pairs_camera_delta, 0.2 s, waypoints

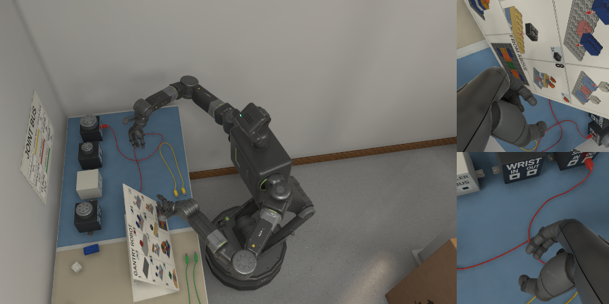R -440 -31 1892, 21 90 38, -75 -10 65, 32, tips 15 23 124, 23 70 125, 6 70 125, -10 40 66, -22 40 60. L -307 213 1678, -62 -53 58, 13 -80 -59, 15, tips 15 -26 124, 15 -68 125, 6 -44 74, -10 -40 66, -21 -39 59. Base. Camera 1652, 3 -61 -79

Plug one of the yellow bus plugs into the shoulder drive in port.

R: position x=+12 y=+11 z=-14 rotation rx=-0.4 ry=-1.8 rz=-4.9 grip=+1 thumb thumb_x=+0 thumb_y=+0 thumb_z=+0 index index_x=+0 index_y=+0 index_z=+0 middle middle_x=+0 middle_y=+0 middle_z=+0 little little_x=+0 little_y=+0 little_z=+0 | L: position x=+1 y=-2 z=+10 rotation rx=+4.8 ry=+3.4 rz=-8.4 grip=+1 thumb thumb_x=-1 thumb_y=+0 thumb_z=+0 index index_x=+0 index_y=+0 index_z=+0 middle middle_x=+0 middle_y=+0 middle_z=-1 ring ring_x=+0 ring_y=+0 ring_z=-1 little little_x=-1 little_y=+0 little_z=+0 | base forward=+0 left=+0 turn_left=+0.0
